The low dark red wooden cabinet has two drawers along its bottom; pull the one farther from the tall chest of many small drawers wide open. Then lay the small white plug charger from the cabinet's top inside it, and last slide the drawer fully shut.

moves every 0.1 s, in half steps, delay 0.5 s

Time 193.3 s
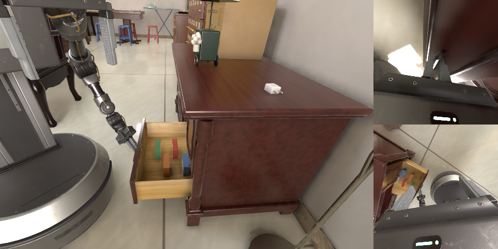C534 R455519321500600500437500422110e391436305 L432662432564555447569428508012e365562477

hold
hold
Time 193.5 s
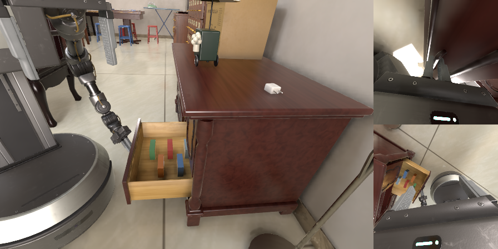C534 R455519321500600500437500422110e391436305 L427662432562557446570429508012e363561477

hold
L478484496500500503534
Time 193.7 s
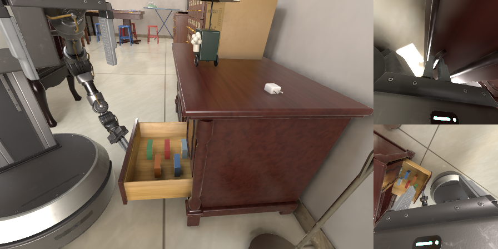C534 R455519321500600500437500422110e391436305 L424662431562557446571430508012e362560477

L463458498e472460525
L467410500500502503500e459426547
